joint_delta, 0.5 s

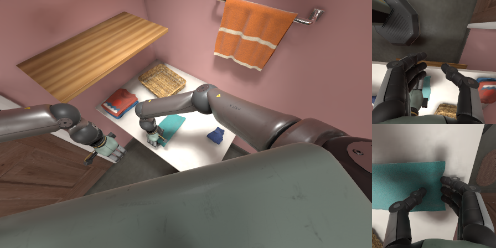R joints 65 -9 -109 57 -66 -16 23, 465 81 20, 3 -4 -100, -70 71 -5, 28, tips 0 -25 145, 23 21 146, 0 21 146, -23 22 146. L joints 94 55 -123 125 -63 -15 19, 381 270 166, 1 0 -100, 73 68 1, 30, tips 0 24 145, 23 -23 146, 0 -23 147, -23 -23 147. Torso joints 889. Base. Camera 117 -13 798, 47 -12 -88, -24 -97 0

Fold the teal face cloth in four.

R500506498498504502493486t500507500i500494501m500493500r500492500 L501500500500499501501501t500500500i500501500m500500500r500500500 B500500500
